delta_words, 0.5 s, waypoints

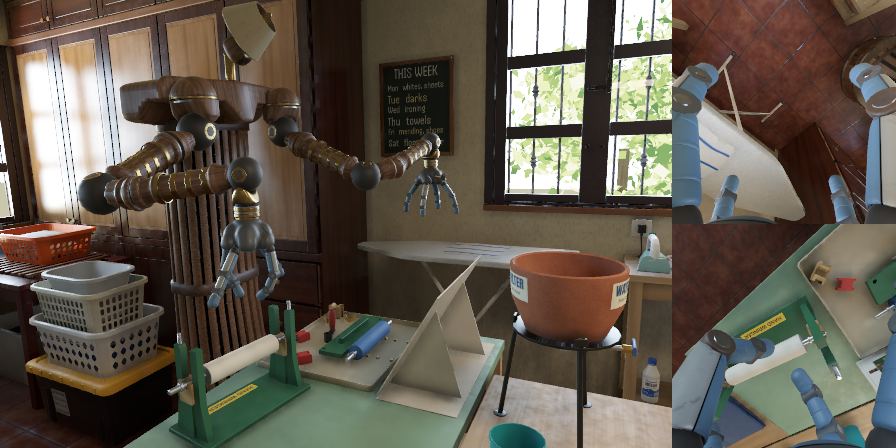R -218 348 1124, -2 100 -3, 92 0 -38, 37, tips 0 -30 177, 145 0 158, 0 27 176, -145 0 159. L 396 298 2075, 0 100 0, -47 0 -88, 195, tips 0 110 179, 110 0 179, 0 -110 179, -110 0 179. Base. Camera 596, -1 17 99, 100 4 0

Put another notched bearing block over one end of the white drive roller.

R right 46 down 34 away 188 ccw 30 tipleft 2 open 7t500498501i501500499m500505502r499500499 L right 0 B500500500
